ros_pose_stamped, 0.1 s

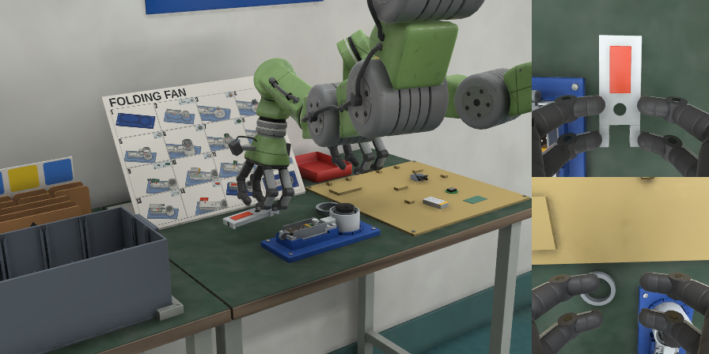R 498 -220 875, 0 0 -100, -98 21 0, 33, tips 18 -24 131, 18 24 131, -18 24 130, -18 -24 130. L 564 5 838, 3 20 -98, 98 -21 -1, 26, tips 19 21 131, 18 -21 131, -18 -24 132, -18 24 132. Base. Camera -369 913 1327, 68 -67 -31, -71 -70 -3
right_pose: {position: {x: 0.4979, y: -0.2203, z: 0.8746}, orientation: {x: -0.628, y: 0.778, z: 0.000, w: 0.001}}
right_gripper: {position: 0.0326}
right_thumb: {thumb_x: 0.0185, thumb_y: -0.0245, thumb_z: 0.1306}
right_index: {index_x: 0.0184, index_y: 0.0241, index_z: 0.1306}
right_middle: {middle_x: -0.0184, middle_y: 0.0241, middle_z: 0.1304}
right_ring: {ring_x: -0.0184, ring_y: -0.0241, ring_z: 0.1302}
left_pose: {position: {x: 0.5642, y: 0.0046, z: 0.8383}, orientation: {x: -0.773, y: -0.626, z: -0.073, w: 0.067}}
left_gripper: {position: 0.0260}
left_thumb: {thumb_x: 0.0188, thumb_y: 0.0213, thumb_z: 0.1310}
left_index: {index_x: 0.0184, index_y: -0.0207, index_z: 0.1306}
left_middle: {middle_x: -0.0184, middle_y: -0.0243, middle_z: 0.1318}
left_ring: {ring_x: -0.0184, ring_y: 0.0242, ring_z: 0.1318}
base: {forward: 0.0000, left: 0.0000, turn_left: 0.000}

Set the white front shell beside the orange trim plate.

right_pose: {position: {x: 0.4816, y: -0.1935, z: 0.8736}, orientation: {x: -0.628, y: 0.778, z: 0.000, w: 0.001}}
right_gripper: {position: 0.0327}
right_thumb: {thumb_x: 0.0185, thumb_y: -0.0242, thumb_z: 0.1304}
right_index: {index_x: 0.0184, index_y: 0.0247, index_z: 0.1304}
right_middle: {middle_x: -0.0184, middle_y: 0.0241, middle_z: 0.1306}
right_ring: {ring_x: -0.0184, ring_y: -0.0249, ring_z: 0.1305}
left_pose: {position: {x: 0.5925, y: 0.0191, z: 0.8052}, orientation: {x: -0.774, y: -0.626, z: -0.077, w: 0.064}}
left_thumb: {thumb_x: 0.0188, thumb_y: 0.0212, thumb_z: 0.1310}
left_index: {index_x: 0.0184, index_y: -0.0210, index_z: 0.1307}
left_middle: {middle_x: -0.0184, middle_y: -0.0114, middle_z: 0.1248}
left_ring: {ring_x: -0.0184, ring_y: 0.0112, ring_z: 0.1248}
base: {forward: -0.0001, left: 0.0001, turn_left: 0.000}
